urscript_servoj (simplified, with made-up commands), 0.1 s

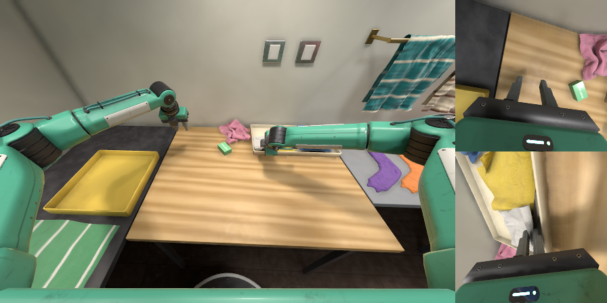R joints 95 37 -115 97 -130 55 172, 726 -198 811, 61 -2 -79, -79 3 -61, 8. L joints 89 38 -87 82 77 -76 47, 752 225 913, 34 -6 -94, 1 -100 6, 38. Torso joints 539. Base. Head 0 43. Camera 139 0 1335, 73 0 -69, 0 -100 0
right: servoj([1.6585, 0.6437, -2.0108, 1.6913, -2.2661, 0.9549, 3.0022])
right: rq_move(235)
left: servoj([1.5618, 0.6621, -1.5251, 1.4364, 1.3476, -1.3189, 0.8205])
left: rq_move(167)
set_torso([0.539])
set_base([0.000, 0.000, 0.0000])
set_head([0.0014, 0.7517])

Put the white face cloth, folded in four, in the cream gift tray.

right: servoj([1.6590, 0.6430, -2.0110, 1.6890, -2.2632, 0.9536, 3.0004])
right: rq_move(243)
set_base([0.000, 0.000, 0.0002])
